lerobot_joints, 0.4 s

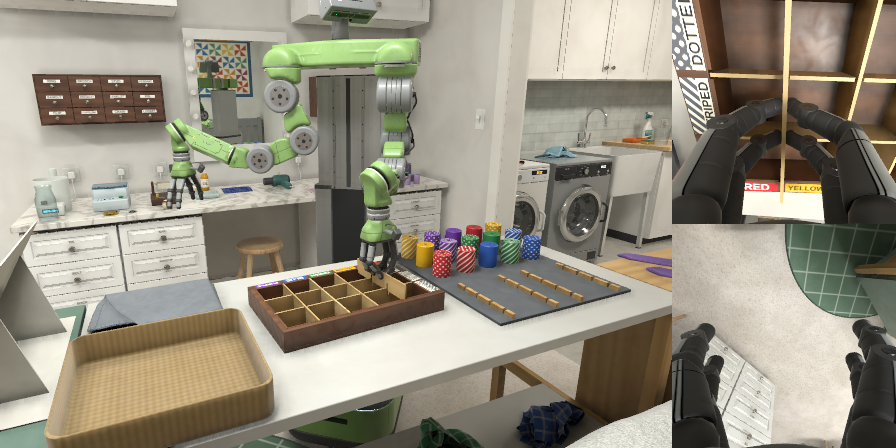R joints 75 -26 82 60 114 155 38, 180 -559 172, 0 0 -100, 100 2 0, 126, tips 18 -74 147, 18 74 147, -18 74 147, -18 -74 147. L joints 3 -24 71 56 133 127 -95, 470 229 81, 2 4 -100, 69 -72 -1, 0, tips 19 7 146, 18 -7 146, -18 -7 146, -18 7 146. Torso joints 756. Base. Camera 1583 441 535, -92 -28 -27, -28 96 -1
{"right_j1.pos": 74.7, "right_j2.pos": -26.4, "right_j3.pos": 81.8, "right_j4.pos": 60.1, "right_j5.pos": 113.8, "right_j6.pos": 155.1, "right_j7.pos": 38.3, "right_grip.pos": 100, "right_thumb_x.pos": 18.4, "right_thumb_y.pos": -73.9, "right_thumb_z.pos": 146.7, "right_index_x.pos": 18.4, "right_index_y.pos": 73.7, "right_index_z.pos": 146.7, "right_middle_x.pos": -18.4, "right_middle_y.pos": 73.7, "right_middle_z.pos": 146.7, "right_ring_x.pos": -18.4, "right_ring_y.pos": -73.7, "right_ring_z.pos": 146.7, "left_j1.pos": 3.3, "left_j2.pos": -24.0, "left_j3.pos": 70.8, "left_j4.pos": 56.2, "left_j5.pos": 132.9, "left_j6.pos": 127.0, "left_j7.pos": -95.1, "left_grip.pos": 0, "left_thumb_x.pos": 18.6, "left_thumb_y.pos": 7.2, "left_thumb_z.pos": 145.9, "left_index_x.pos": 18.4, "left_index_y.pos": -6.8, "left_index_z.pos": 145.9, "left_middle_x.pos": -18.4, "left_middle_y.pos": -6.8, "left_middle_z.pos": 146.0, "left_ring_x.pos": -18.4, "left_ring_y.pos": 6.9, "left_ring_z.pos": 146.1, "t1.pos": 755.6, "forward.pos": 0.0, "left.pos": 0.0, "turn_left.pos": 0.0}

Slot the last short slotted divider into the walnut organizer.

{"right_j1.pos": 74.7, "right_j2.pos": -26.5, "right_j3.pos": 81.8, "right_j4.pos": 60.1, "right_j5.pos": 113.8, "right_j6.pos": 155.1, "right_j7.pos": 38.2, "right_grip.pos": 100, "right_thumb_x.pos": 18.4, "right_thumb_y.pos": -73.8, "right_thumb_z.pos": 146.7, "right_index_x.pos": 18.4, "right_index_y.pos": 73.6, "right_index_z.pos": 146.7, "right_middle_x.pos": -18.4, "right_middle_y.pos": 73.6, "right_middle_z.pos": 146.7, "right_ring_x.pos": -18.4, "right_ring_y.pos": -73.6, "right_ring_z.pos": 146.7, "left_j1.pos": 4.4, "left_j2.pos": -20.7, "left_j3.pos": 65.7, "left_j4.pos": 54.2, "left_j5.pos": 136.6, "left_j6.pos": 123.5, "left_j7.pos": -93.7, "left_grip.pos": 0, "left_thumb_x.pos": 18.5, "left_thumb_y.pos": -9.4, "left_thumb_z.pos": 137.0, "left_index_x.pos": 18.4, "left_index_y.pos": 17.9, "left_index_z.pos": 132.0, "left_middle_x.pos": -18.4, "left_middle_y.pos": 18.0, "left_middle_z.pos": 131.2, "left_ring_x.pos": -18.4, "left_ring_y.pos": -18.0, "left_ring_z.pos": 131.2, "t1.pos": 755.6, "forward.pos": 0.0, "left.pos": 0.0, "turn_left.pos": 0.0}
